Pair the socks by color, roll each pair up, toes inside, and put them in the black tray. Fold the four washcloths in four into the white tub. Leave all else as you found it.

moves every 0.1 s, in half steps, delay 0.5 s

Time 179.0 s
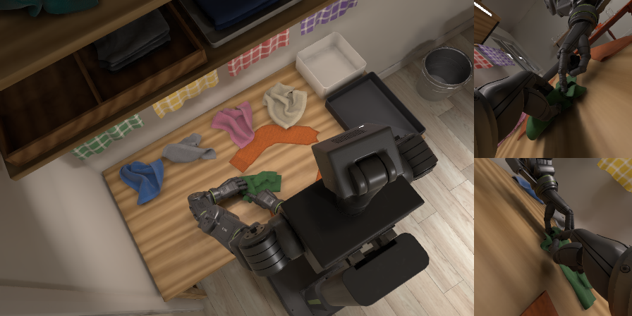C568 R489870351472593524429463560000t527565579i524592602m504534553r492532549l482531546e578798351 L473866362549583528428556460012t513469602i518444604m504444604r489446602l477445592e463785310

R529462477 L508488501i500508498
R540470471 L508488501
R540480467e536502500 L508490501
R538492470 Lm500504499r500502500l500501500
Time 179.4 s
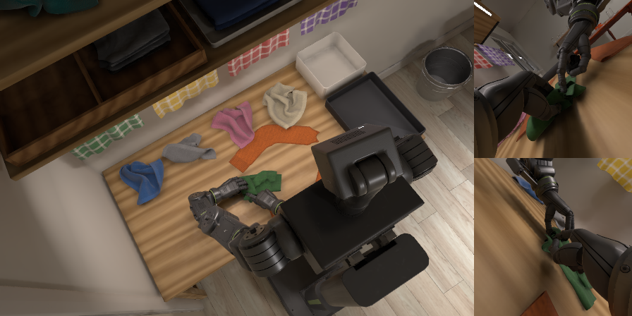C568 R489869351472593524429463560000t527565579i524592602m504534553r492532549l482531546e578798352 L474867362549583528428556460011t513469603i517445605m503444605r490447602l477446592e464786310

R529498477 Lt501492498
R518500486 L502494500497500506500
L504490500494500513500t500491497i500507498
L508482501489502523500t500490497i500508498m500504499r500502499l500501500
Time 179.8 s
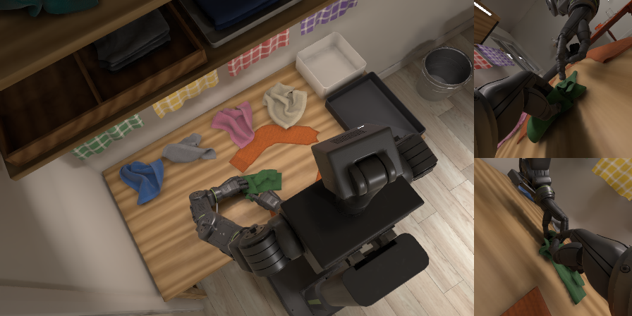C568 R494863348472593524429463560000t527565579i524593602m504534553r492532549l482531546e585799353 L474865362549583527428556460010t513468602i517446605m503446605r489449603l476448592e461786305

L510478501487500527500e448474451
L508482501489500521500e460476469
Lr500502500l501501500
Lt501489496i500508498m501504499
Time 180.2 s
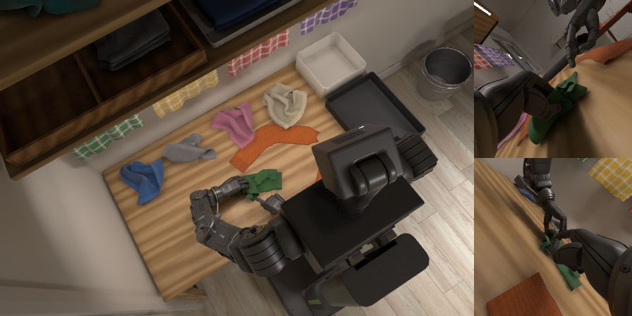C568 R499862344472593524429463560000t527565579i524593601m504534553r492532549l482531546e589799352 L475865363548583527427555460009t514469603i517446605m503447605r489450603l476449592e459786302

hold
Ll500501500
L504498499500500502500t500488496r500502499
L508492501495500511500
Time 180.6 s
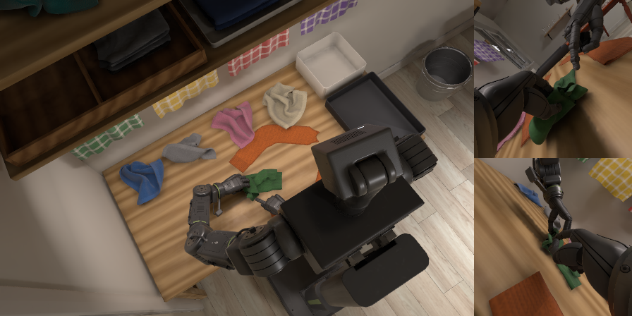C568 R499862343472593524429463560000t527565579i524593601m504534553r492532549l482531546e589799352 L475863363538590521421543457009t514469603i518447605m503448605r489451602l476450592e451783294

L512484503489502523500
L513480508486502533500m500504498l500501500
L517480508484502534500i499508497
R506498501 L519480508484500534500
R510498501 L521482511484500534500m500504499
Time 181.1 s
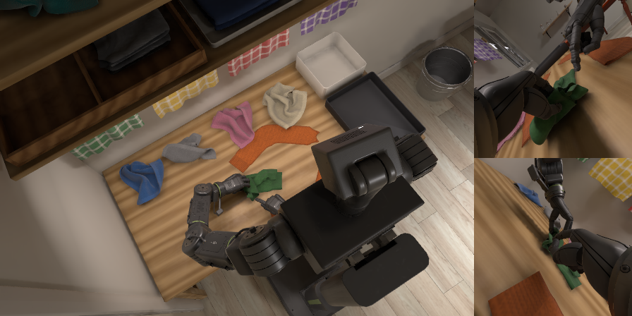C568 R499862343472593524429463560000t527565579i524593601m504534553r492532549l482531546e589799352 L476862363535592520420540456008t514469604i518447605m504448605r489452603l477451592e451782293

R514498502500502500500 L523484511484500534500i500508498e474454549
R516498502500504500500 L525486511484502534500
R516498504 L525488511484502534500r501502500
R518498504500504502500 L525490511484500534500
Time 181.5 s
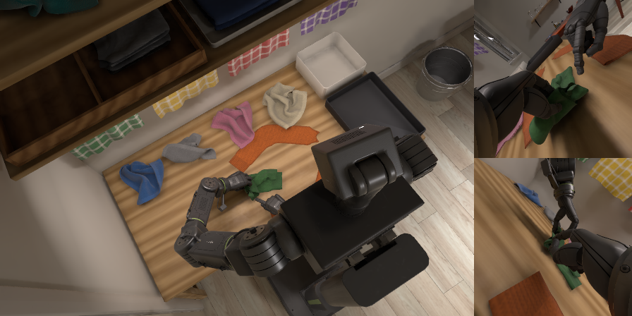C568 R499862343472593524429463560000t527565579i524593601m504534553r492532549l482531546e589799352 L477860364522597513415526455008t514469604i518448605m504449605r489452602l477452592e445777292

R518498504 L525494511482500534500t500487495
R518498502500504500500 L525496513482500534500
R518500502502504500500 L525498513483500536500
R518500502502504500500 L525500513483500536500m500504499
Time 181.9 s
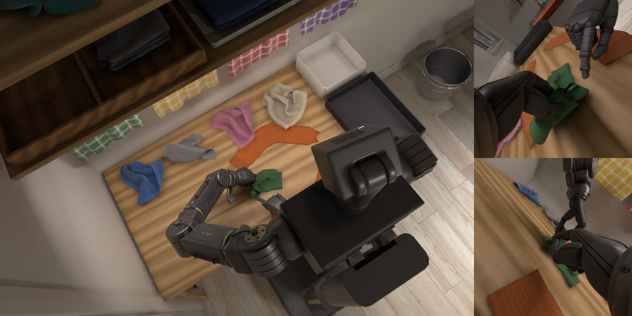C568 R501862344472593524430463561000t527565579i524593601m504534553r492532549l482531546e590799352 L480857365499600501411500454008t514469604i518448605m504449605r489452602l477452592e440770300

R518500502 L525504511483500536500
R516498502500504500500 L525506513483500536500
R516498502 L525508511483502536500l500501500
R514498502 L523508511484502534500t501486495
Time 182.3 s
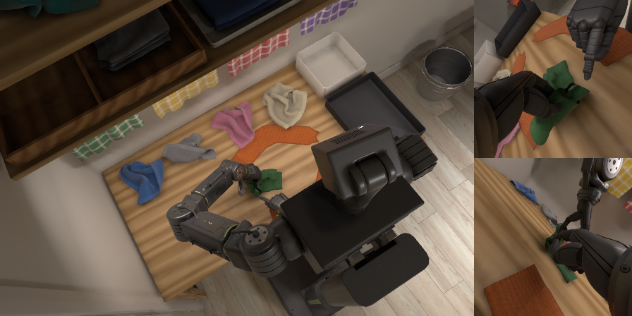C568 R503862344472593525431463562000t527565579i524593601m504534553r492532549l482531546e593799352 L483856367479597490413477456007t514469604i518449605m504450605r490453603l477452592e442766310

R512498501500502500500 L521512509484502534500
R510500501 L521514509484502534500e574508556
R506500501 L517516508484502534500i499508498r500502500
L513516506486500531500
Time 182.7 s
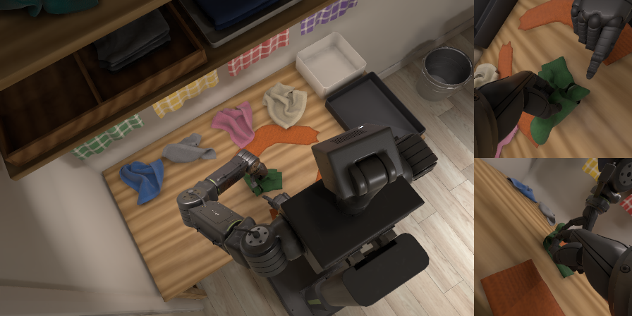C568 R506862345472593526432462563000t527565579i524593601m504534553r492532549l482531546e595799352 L486857369462590482419457459007t514469604i518449605m503450605r490453602l477452592e448767320

L510514503489500525500
L508510501492500517500
Lm500504498
L502502498
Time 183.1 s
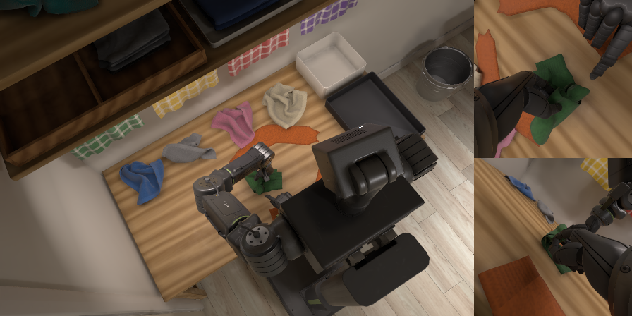C568 R508862346473593526433462564000t527565579i524593601m504534553r492532549l482531546e596798352 L489859371442576472432435466007t514469604i518449605m503450605r490453602l477453592e459769330

L500500498500502502500
hold
hold
hold
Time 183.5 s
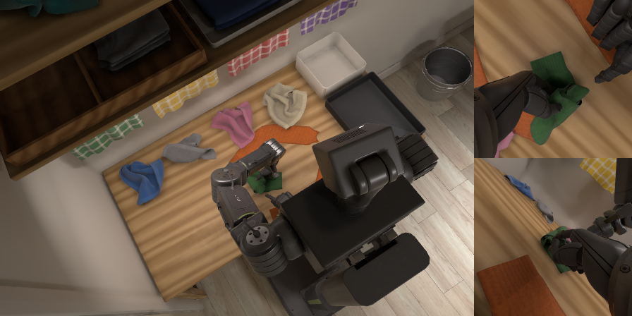C568 R509862346473593526433462564000t527565579i524593602m504534553r492532549l482531546e596798352 L491861372431564466443423472006t514469604i517450605m503451605r490454603l477453592e470770336

hold
R500498498
R499498496 L498498498
hold
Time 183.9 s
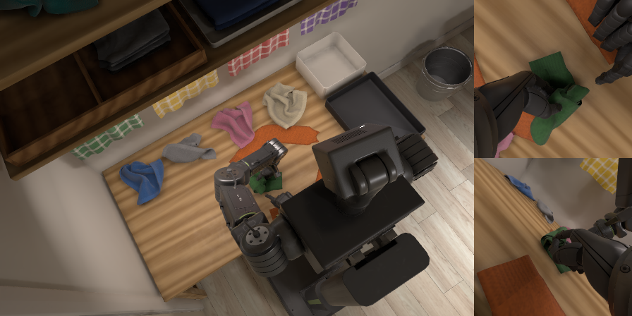C568 R508862346473593526433462564000t527565579i524593602m504534553r492532549l482531546e596798352 L491861372429562466444422473006t514470604i517450605m503451605r490454603l477453592e472771336

hold
L500500498
hold
hold
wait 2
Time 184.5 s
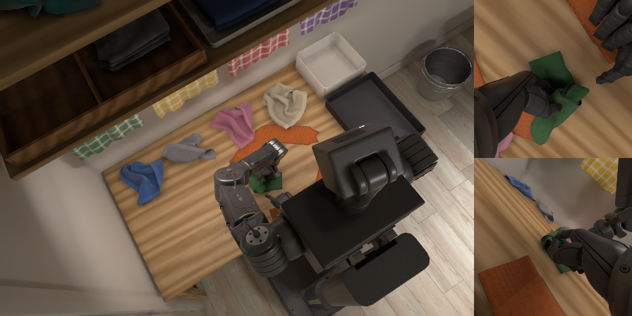C568 R508862346473593526433462564000t527565579i524593601m504534553r492532549l482531546e596798352 L491861372429562466444422473006t514470604i517450605m503451605r490454603l477453592e472771336

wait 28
R498492504
R495486511
R487486523
R482490532e489496525
R479498538
R479508540
R482520534
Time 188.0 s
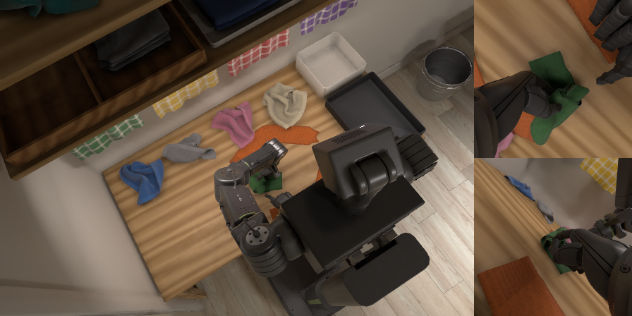C568 R508861346473593526433462564000t527565579i524593602m504534553r492532549l482531546e596798352 L491861372429562466444422473006t514470604i517450605m503451605r490454603l477453592e472771336

R484528528
R489532521
R492534513
R497530506
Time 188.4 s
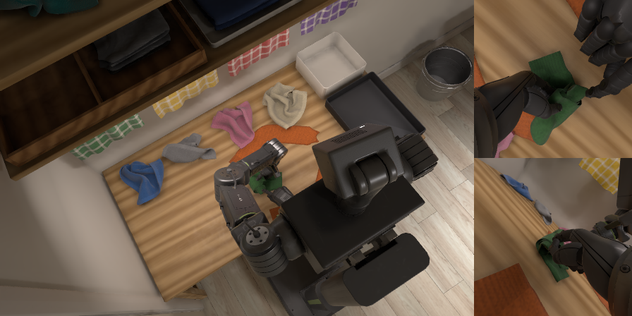C568 R505860352473593526433462564000t527565579i524593601m504534553r492532549l482531546e595798356 L491861372429562466444422473006t514470604i517450605m503451605r490454603l477453592e472771336

R498524502 Lm500503499
L500496498502498498500t500491497i500504498m500500499r500497500l500497500
Ri500499501 L502494498503498494500t499502499i500497499m500495500r500491500l500492500
R502502498 L502494498505500493500t499509500i501493500m500491501r500492499l500489500
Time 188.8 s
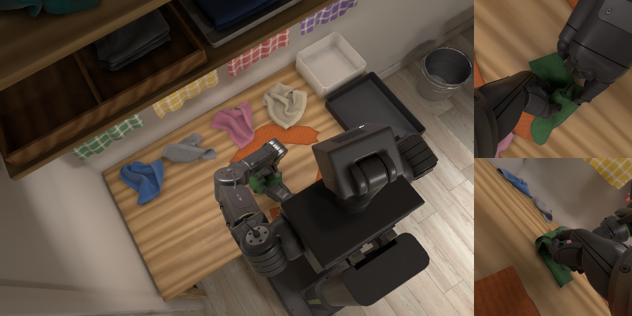C568 R502865357473593526433462564000t527565579i524593601m504534553r492532549l482531546e591798357 L491861372429562466444422473006t514470604i517450605m503451605r490454603l477453592e472771336

L502494498505500491500t499510500i501493500m500492501r500490499l501493500
L500494498505500491500t499509501i500495501l500493500
Ri500499500 L500494498503500490500t500504500i500498500r500496500
L502494498503500492500t500501500
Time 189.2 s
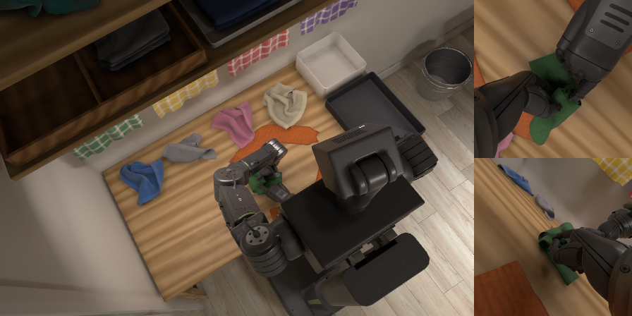C568 R501869358473593526434462564000t527565579i524593601m504534553r492532549l482531546e589798356 L491861372430563466444422473007t514470604i517449605m503450604r490453603l477452592e471771336

L502494498503500492500i500501500
Ri499499500 L502494498503500492500
L502494500505500491500t500503500i500497500m500497500r500496500l500497500
L504490500508500485500t500508500i500491500m500491500r500491500l500492500
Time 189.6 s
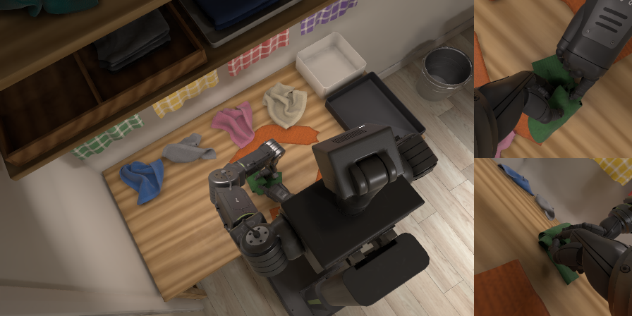C568 R502869357473593526433462564000t527565579i524593602m504534553r492532549l482531546e589798356 L491860372433567468440426470026t513480604i518441606m503441605r490442602l477441592e468770335

L508486501509500479500t500510500i500490500m500490500r500490500l501492500
L506476501512502471500l500494500
L502468500517502464500l500496500
Ri500501500 L493462495519500458500
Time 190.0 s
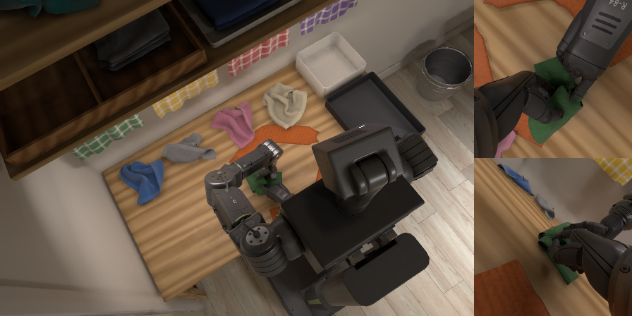C568 R502869357473593526433462564000t527565579i524592602m504534553r492532549l482531546e589798356 L492860372437571470436430469027t513481604i518441606m503441605r490441602l477439592e465770334

L485462490520500456500
L475468487520500456500e431482437
L470474484518502456500
L466482482518502456500
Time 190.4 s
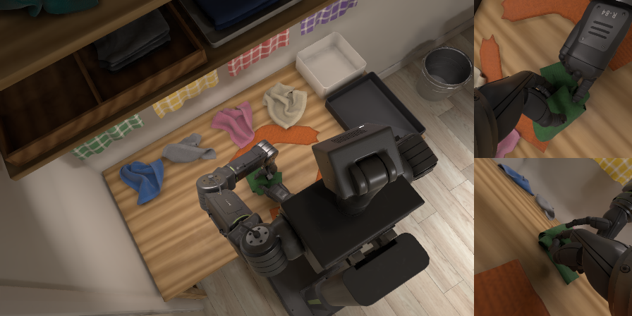C568 R502869358473593526433462564000t527565579i524591602m504534553r492532549l482531546e589798356 L493858373445579474429439466045t513489604i518431606m503431605r490431602l477431592e460769331

L464490479518500456500
Ri501499501 L466502482520500456500
L468516484520500456500
L475528489519500458500
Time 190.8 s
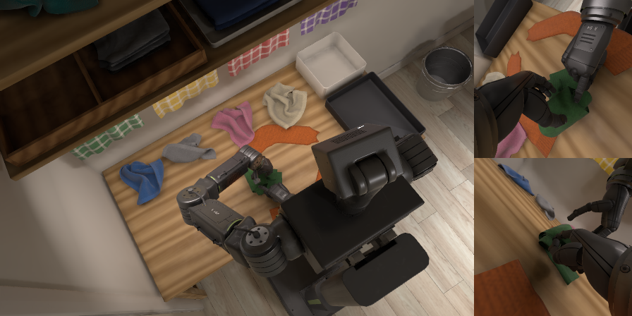C568 R502869357473593526433462564000t527565579i524593602m504534553r492532549l482531546e589798356 L491852372469594486415466460047t513491604i518431606m503430605r490431602l477428592e447766320

L483534492519500458500
L491536495522502456500
Ri499500499 L495538495522502456500
L497538496519500460500
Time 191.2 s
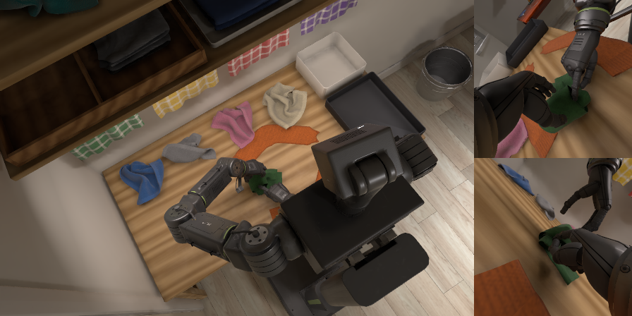C568 R502869357473593526433462564000t527565579i524593602m504534553r492532549l482531546e589798356 L486851369496600497409495459047t513491604i518431606m503430605r490431602l477428592e440765308

L500538496516500466500
L502536498511500479500
L504532499507500491500
L504526499502500498500
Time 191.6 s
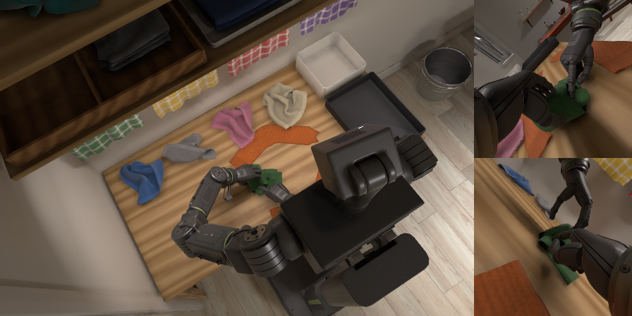C568 R501869357473593526433462564000t527565579i525592603m504534553r492532549l482531546e589798356 L483856368522597509411523460047t513491604i518431606m503430605r490431602l477428592e444775299

L504518499
hold
L502504500i500501500m501501500
hold
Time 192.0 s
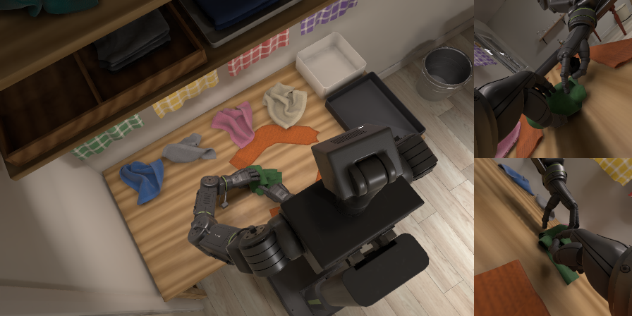C568 R501869357473593526433462564000t527565579i524592602m504534553r492532549l482531546e589798356 L483863368540590517418543463047t513491604i518431606m503430605r490431602l477428592e454783301

hold
hold
Lt499501501m500502500
hold
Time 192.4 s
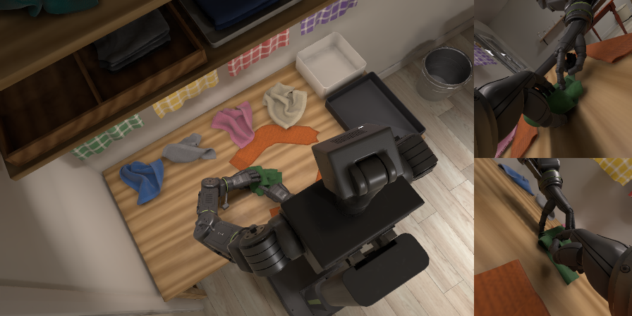C568 R502869357473593526433462564000t527565579i524592602m504534553r492532549l482531546e589798356 L484865368540590518418544464047t513490604i518430606m503430605r490430602l477428592e458785303

hold
Li500501499
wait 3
L506504499500500502500t499500500i500501501r500503500l500502500
L506506499t499495499i500503500m500502499r500506500l500507500
L508506499500500498500t500490498i500506500m500503499
L508504501503500492500t500491499i500506500m500504500r500504500l500504499
L508502501505500489500t501488498i500509500m500505500r500504500l500503499
L508502501506500487500t500489498i500509499m500506500r500505500l500503500
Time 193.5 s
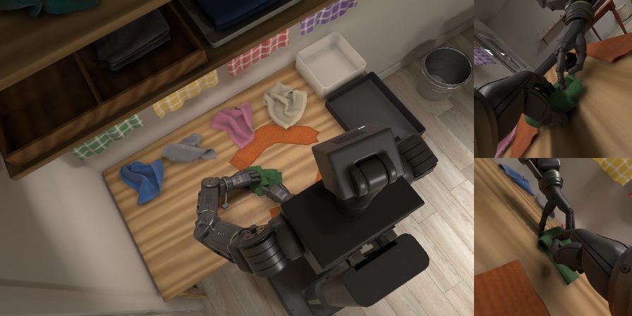C568 R502869357473593526433462564000t527565579i524592602m504534553r492532549l482531546e589798356 L483865368539590518418543463046t514490605i518431605m504431605r490431602l477428592e458785304

L506502501506500487500t500490498i500509499m500506499r500505500l500504500
L506502501506500485500t500492499i500508499m500505500r500505500l500505500
L508500501505500489500t501493499i500508499m500505500r500504500l500504500
L510500501505500493500r500504500l500503500e550490565
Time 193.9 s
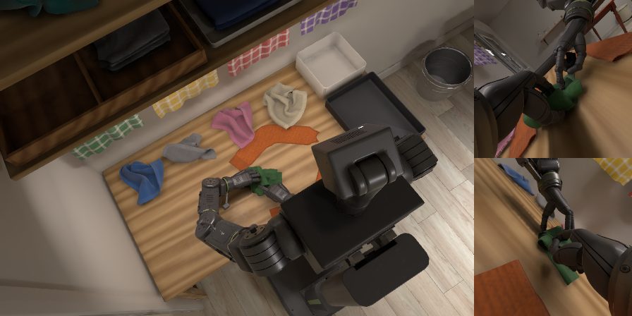C568 R501869358473593526433462564000t527565579i524592602m504534553r492532549l482531546e589798356 L484866368541589519419545464034t513481604i518435605m503434605r490436602l477436592e459785305

L510498501502502496500t501493498i499508498m500505499r500504500l500503500e536490547
Lt500492498i499509498m500505499r500504500l500503500e523494529
L508498501
L506500501e495502491
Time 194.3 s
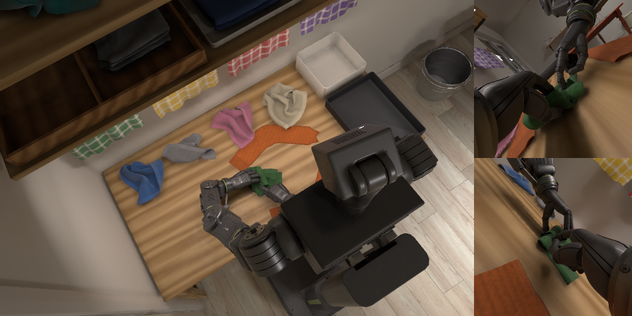C568 R501869357473593526433462564000t527565579i524592602m504534553r492532549l482531546e589798356 L485866369549584522423554465020t513473603i518440605m503440605r489442602l477441592e465786311

L508500501t501491498r500503500l500501500e492504487
R500496498i501501500 Lm500504499l500501500e492504487
R502484496 L508500501i500508498l500501500
R509472493 L508500501l500501500
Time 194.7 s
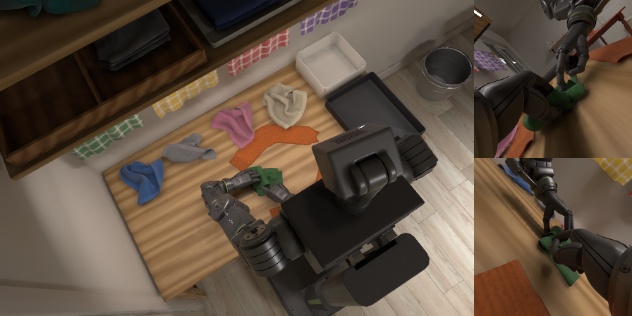C568 R502869357473593526433462564000t527565579i524592602m504534553r492532549l482531546e589798356 L486866369552582523425557467017t513473603i517443605m503443605r489445603l477445592e471785319

R522462483 L508494503i500509498
R536460470e538496505 L508488501t500491497r500502499
R543468463e538496501 L508486499
R545480459e535496494 Lr500502499l500501500
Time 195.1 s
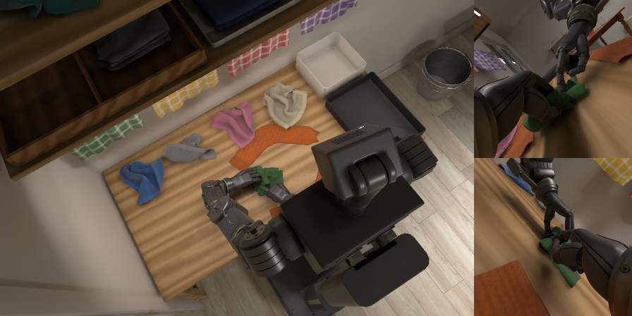C568 R501869357473593526433462564000t527565579i524592602m504534553r492532549l482531546e589798356 L487866369552582523425557467016t513472603i517443605m503444605r489446603l476446592e470785317

R541490465e529498492 L504494499m500503499
R531496474 L504496500r501502500
R518498484 L504494500497500508500
R509500491 L504490500495500511500
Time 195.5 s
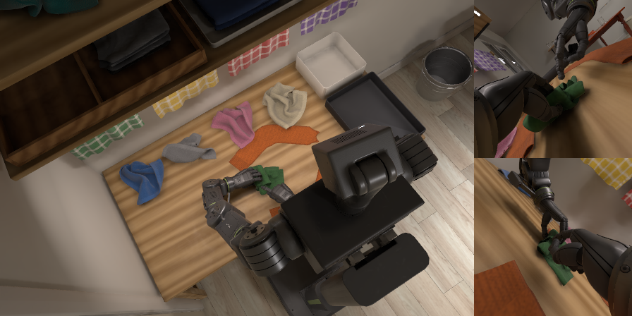C568 R506863354473593526433462564000t527565579i525593602m504534553r492532549l482531546e594798357 L488865370552583523424556467015t514472603i517444605m503444605r489447603l476447592e468786314

L504490499497500512500
hold
Lt500490497
hold
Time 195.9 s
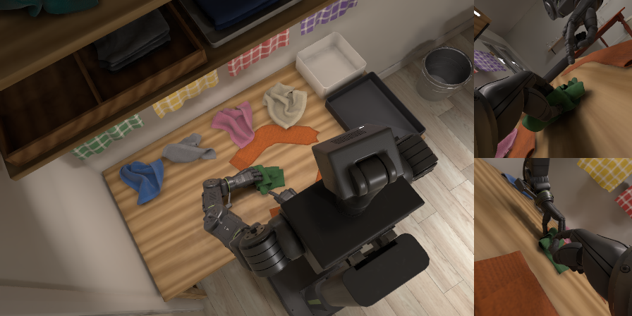C568 R512861349473593526433462564000t527565579i525593602m504534553r492532549l482531546e600797356 L488864370551583523424556467015t514472603i517444605m503445605r489447603l476447592e465786311

hold
Li500508498m501503499r500502499
L500498498500500502500
R506498499 L504492500495500511500
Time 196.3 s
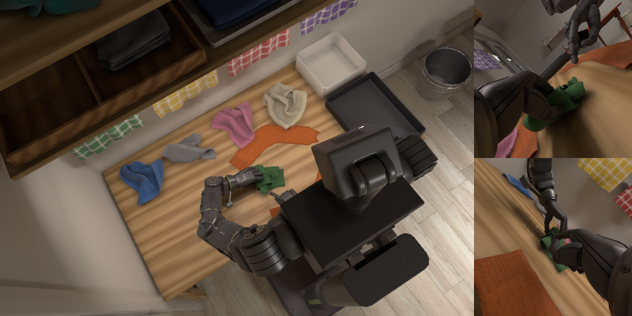C568 R513861348473593526433462564000t527565579i525593602m504534553r492532549l482531546e600797355 L489863370546586521421551466015t514472603i517444605m503445604r490447603l476448592e461786305

R512498499500498500500 L508484503489500525500
R520498500500496500500 L513476506488500533500
R524498501500494500500 L516476504488500535500l501501500
R526498503500492500500 L520478504488500535500r500502500e455460508
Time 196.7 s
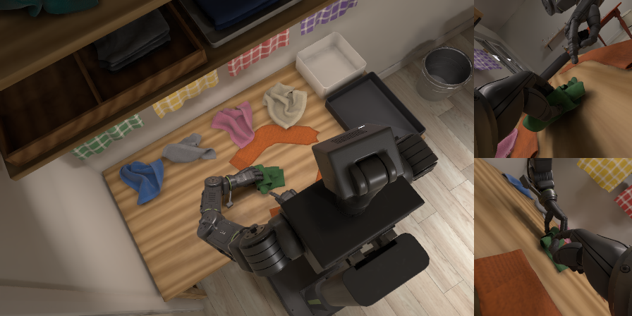C568 R513861348473593526433462564000t527565579i525593602m504534553r492532549l482531546e600797355 L489863370546586521421551466015t514472603i518444605m503445604r490448603l476448592e460786305

R528498503500492500500 L521480507486500534500e461456525
R528498501500492500500 L523482509486500534500e467454540
R528498501500494500500 L525484509486502534500m500503500
R528498501500494500500 L525486509486502534500
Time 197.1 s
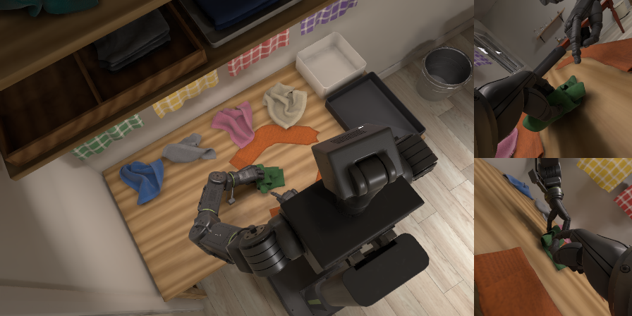C568 R514861348473593526433462564000t527565579i525593602m504534553r492532549l482531546e602797356 L489862371536592516416539463014t514472603i518445605m504445604r490448602l476448592e455783302

R528498501500494500500 L525488509485500536500i500508498
R528498501500492500500 L527492509485500536500t500489496m500503499r500502499
R528496501500492500500 L527494511485500536500l500501500
R528496501500492500500 L527496511485500536500
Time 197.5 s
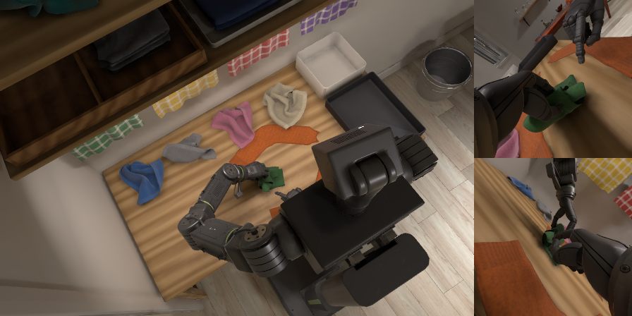C568 R519860349472593524429463560000t527565579i525593602m504534553r492532549l482531546e606795359 L492858372513599506409515461014t514472603i518445605m504446604r489448603l477449592e448776304

R528498501500492500500 L525496511487500537500
R526498499 L525498511487500537500
R526498499500494500500 L525500511487500537500e553488561
R526498501500494500500 L527504511485500536500r500502500
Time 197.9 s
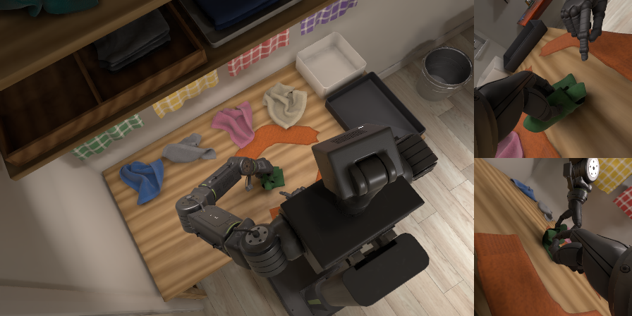C568 R524860349471593523427463557000t527565579i525593602m504534553r492532549l482531546e610793361 L496857374492600497408491462013t514473603i518446605m504447605r489449602l477449592e446769315

R524498501500494500500 L527504511485500536500
R518498500500494500500 L525506509485502536500
R514498500 L525508509487502537500
L523512509487502537500i499507498
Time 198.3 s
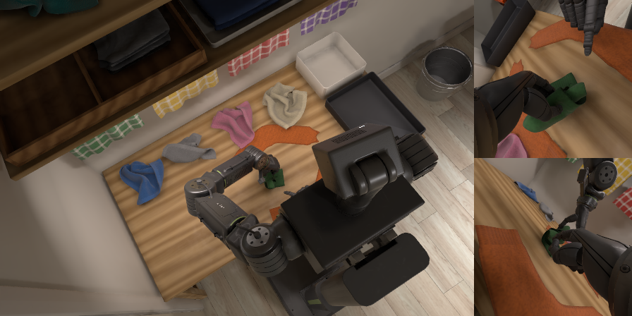C568 R528860350470593522425463554000t527565579i525593602m504534553r492532549l482531546e615791363 L499857376470595489412468464013t514473603i518446605m504447605r489449602l477449592e452765326

L521514507488500535500e588526521
L519514506488500533500e588534509
R500500498 L516516504488500531500e587536501
L510514501491502525500t501488496e577528499
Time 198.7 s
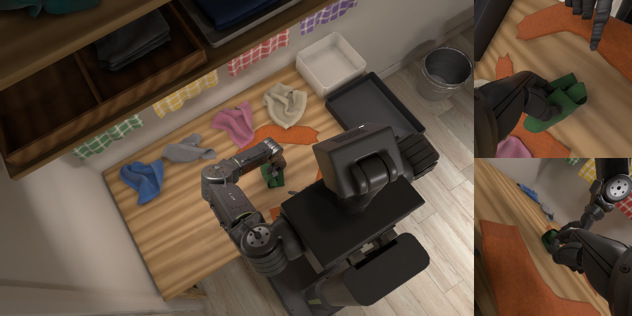C568 R532859350469593521423463551000t527565579i525593602m504534553r492532549l482531546e618789365 L503858378451585481422447468013t514472603i518446605m504447605r489450603l477449592e463764336

L506510499494500519500e561520497
L504506497
Li500507498
hold
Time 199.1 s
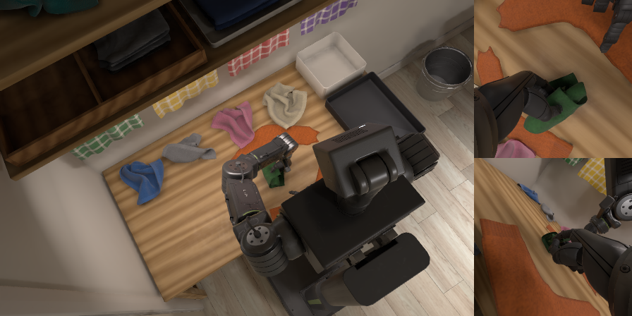C568 R533859350469593520422463551000t527565579i525593602m504534553r492532549l482531546e619788365 L506859379436573475433431473013t513472603i517446605m504447604r489450603l477449592e477768341

L498500498500502500500
hold
hold
hold
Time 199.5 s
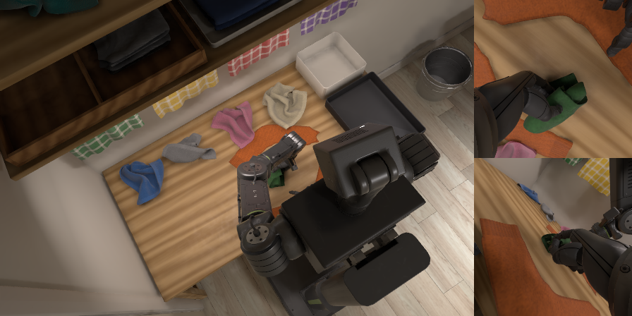C568 R533859351469593520423463551000t527565579i525593602m504534553r492532549l482531546e619788365 L507861379427562471442422476012t514472603i517447605m504447604r489450603l477449592e489772341

hold
hold
L504500500
L510500501
L516500504e523510495
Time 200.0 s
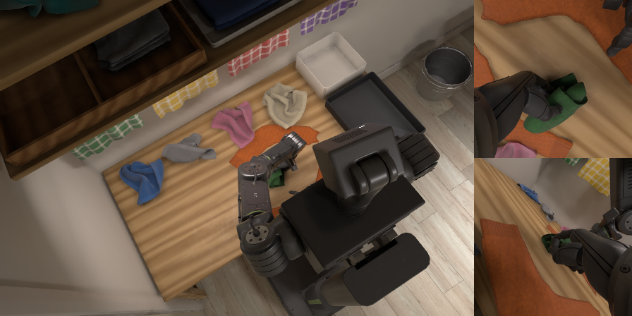C568 R533859350469593520423463551000t527565579i525593602m504534553r492532549l482531546e619788365 L507861379427562472442422477012t514472603i517447605m504447604r489450603l477449592e489772341

L516500504e519512492
L510502501503500490500t500492498i500505499m500501500r500499500l500498500e494514487
L506500499506500481500t499500500i500501500m500498500r500496500l500495500e466514482
L502498498509500475500t499505501i500498501m500497501r500494499l500493500
L500498498511500473500t499505501i500497501m500497501r500495499l500494500e445520471
